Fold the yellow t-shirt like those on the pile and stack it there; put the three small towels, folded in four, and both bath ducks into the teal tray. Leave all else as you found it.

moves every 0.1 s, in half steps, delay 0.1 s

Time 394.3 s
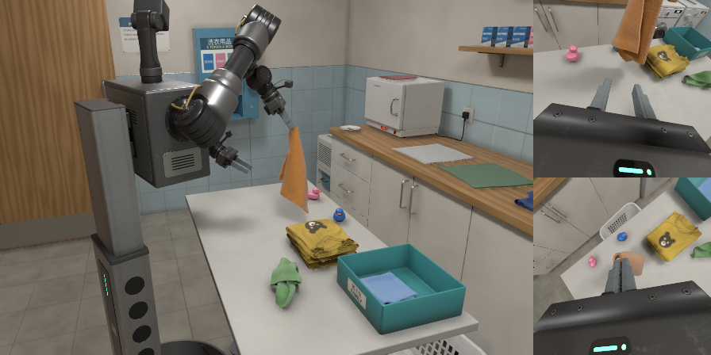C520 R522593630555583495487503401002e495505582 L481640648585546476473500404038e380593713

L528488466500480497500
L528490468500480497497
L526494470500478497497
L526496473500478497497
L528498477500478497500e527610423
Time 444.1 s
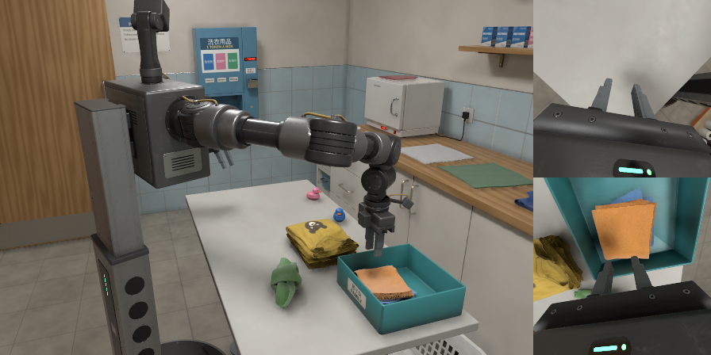C520 R570653502500600500530500405035e532563462 L456646678538587470438501422035e375562718

R494490483
hold
hold
hold
R489500495501496499500
R476502490504492499500
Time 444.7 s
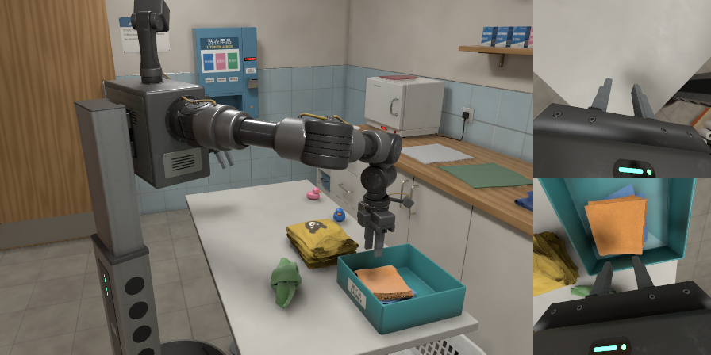C520 R569651499500600500530500405035e530563459 L456646678538587470438501422035e375562718

R460502484506490500500
R449502478507486498497
R436504471508482497500
R426506467510478498500
R417508464513474498500
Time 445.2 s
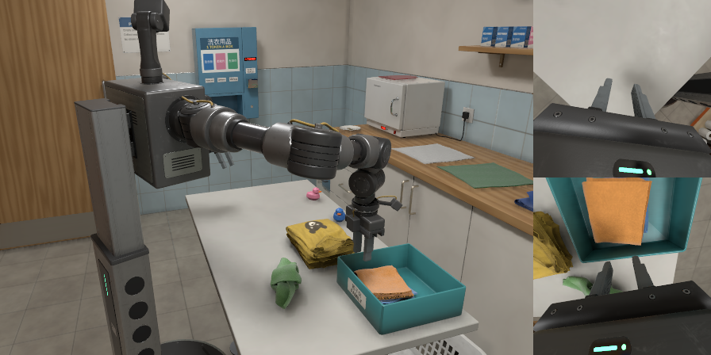C520 R560651495501600504539503408035e521565449 L456646678538587470438501422035e375562718

R416508466514472497500
R419510469515470496500
R429510473517472494500
R439512477518472493500
R442514477520474491500
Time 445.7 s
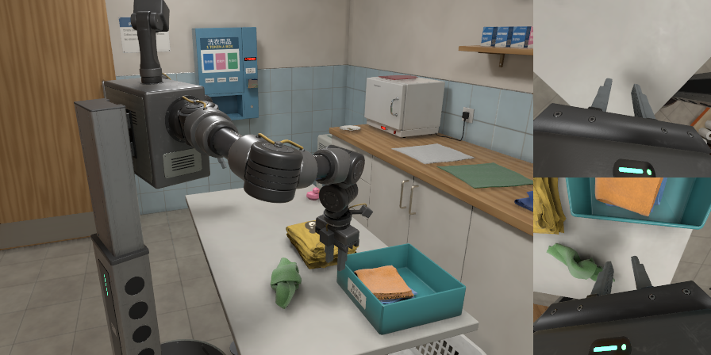C520 R541654488503599516560511421032e499569434 L456646678538587470438501422035e375562718

R445516480520474488500
R447518482521474487500
R452518484521474487500
R455520484520474488497
R456520485520474488497
